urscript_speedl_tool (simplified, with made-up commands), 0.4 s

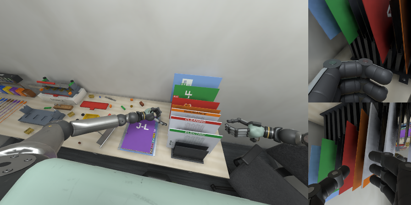R 461 574 300, -74 45 51, -57 0 -82, 32, tips 0 -26 145, 23 23 147, 0 24 147, -23 24 147. L 59 657 447, 86 33 39, 31 27 -91, 55, tips 0 94 133, 23 22 98, 0 22 98, -23 22 98. Base. Head 10 50. Camera 797, 0 77 64, 100 0 0

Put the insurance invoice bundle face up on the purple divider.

right: speedl(in_tool([-0.002, -0.003, 0.004, 0.00, 0.00, 0.00]), a=5)
right: rq_move(191)
right: set_thumb([0.000, 0.000, 0.000])
right: set_index([0.000, 0.000, 0.000])
right: set_middle([0.000, 0.000, 0.000])
right: set_ring([0.000, 0.000, 0.000])
left: speedl(in_tool([0.001, 0.001, -0.001, 0.00, 0.00, 0.00]), a=5)
left: rq_move(144)
left: set_thumb([0.000, 0.000, 0.000])
left: set_index([0.000, 0.000, 0.000])
left: set_middle([0.000, 0.000, 0.000])
left: set_ring([0.000, 0.000, 0.000])
set_base([0.000, 0.000, 0.000])
set_head([0.00, 0.00])
